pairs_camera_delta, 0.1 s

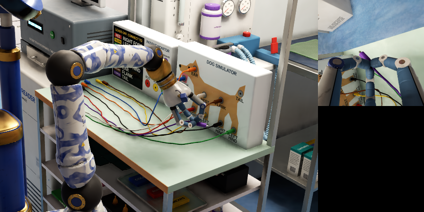R 113 54 1631, 55 79 26, -81 43 39, 2, tips 0 -10 131, 8 2 134, -9 3 134. Base. Camera 842, 5 -91 -40

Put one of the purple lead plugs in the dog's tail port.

position x=+16 y=-30 z=+9 rotation rx=+0.3 ry=-6.9 rz=-5.3 grip=-2 thumb thumb_x=+0 thumb_y=-1 thumb_z=+1 index index_x=-4 index_y=+0 index_z=-2 middle middle_x=+5 middle_y=+0 middle_z=-2 | base forward=+0 left=+0 turn_left=+0.0
